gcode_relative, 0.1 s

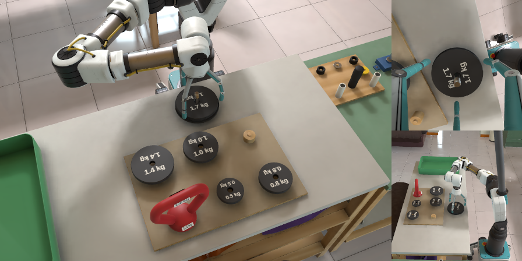R 399 -149 49, 0 0 -100, -65 76 0, 154, tips 0 -83 200, 73 42 200, -72 42 199. Base. Camera 1212 -444 1112, -53 19 -82, 35 94 -1

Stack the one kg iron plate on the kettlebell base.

G91 G1 X12.2 Y-3.4 Z11.0 A0.0 B0.0 C0.0 S132.3
M100 (thumb) 0.0 2.7 0.3
M100 (index) -3.0 -2.1 0.0
M100 (middle) 3.0 -2.0 0.0
